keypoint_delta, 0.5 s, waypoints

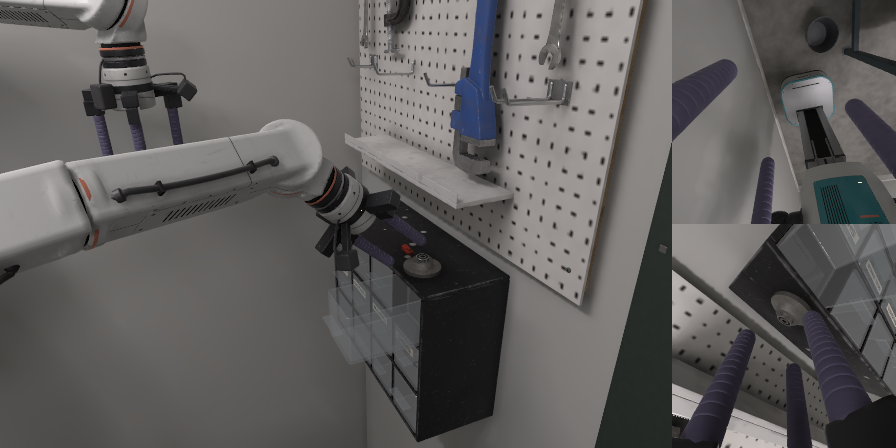R 89 329 665, 66 67 35, -59 74 -31, 55. L -328 215 763, 0 100 0, 35 0 -94, 116. Camera 1553, -2 41 91, 100 4 0

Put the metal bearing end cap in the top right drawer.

R540523522499500499500500499 L500500500501501500501501500
